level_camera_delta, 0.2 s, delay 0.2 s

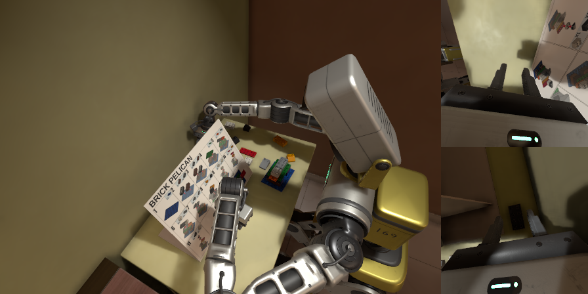R -144 798 704, -26 87 -43, -86 0 52, 51. L -14 754 345, 0 100 0, -82 0 57, 33. Base. Camera 851, -6 73 68, 100 8 0

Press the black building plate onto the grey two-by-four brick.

R500528500 L500500500
